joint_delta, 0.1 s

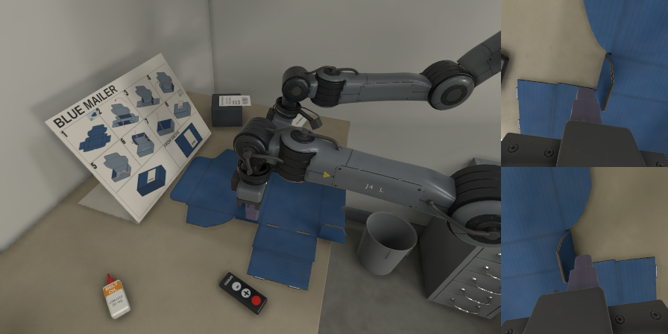R joints 36 -9 -16 56 5 -82 10, 652 -72 68, 21 1 -98, 7 -100 0, 0. L joints 35 -3 -5 59 3 -94 7, 628 191 66, 2 0 -100, 7 -100 0, 0. Torso joints 539. Base. Camera 499 599 582, 24 -71 -66, -94 -33 2

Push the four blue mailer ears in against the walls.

R440527516601476450467500 L392517510664493473485501 B500500500
